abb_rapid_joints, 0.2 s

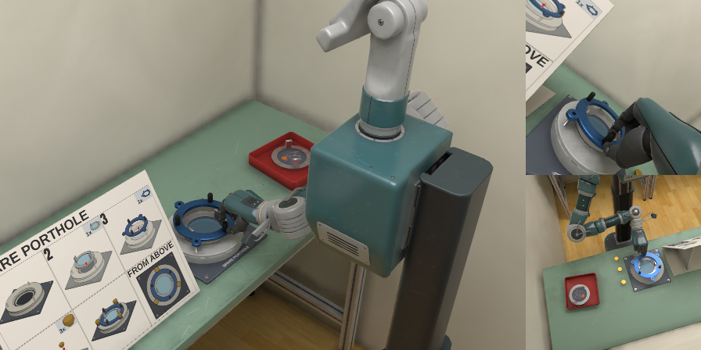R joints 39 35 -94 130 -28 -100 93, 410 -30 84, 46 -5 -88, 88 -7 47, 2, tips 14 34 124, 16 58 126, 7 45 63, -10 43 56, -22 42 51. Torso joints 792. Base. Camera -365 871 1112, 48 -64 -60, -78 -62 3
MoveAbsJ [39.3,35.4,-94.4,129.6,-28.1,-100.0,92.8], vmax, fine, tool0;
g_MoveTo 2.4;
Set_thumb [14.4,34.1,124.2];
Set_index [15.8,58.3,125.8];
Set_middle [6.9,44.7,62.9];
Set_ring [-10.4,42.6,55.9];
Set_little [-22.0,41.8,50.9];
Set_torso [792.0];
Set_base [0.0,0.0,0.0];

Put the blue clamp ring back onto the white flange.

MoveAbsJ [38.9,35.5,-94.7,129.0,-28.9,-99.4,93.3], vmax, fine, tool0;
g_MoveTo 0.0;
Set_thumb [18.2,46.1,120.2];
Set_index [17.7,46.3,121.7];
Set_middle [6.8,44.8,63.4];
Set_ring [-10.6,42.9,55.7];
Set_little [-21.6,41.8,50.9];
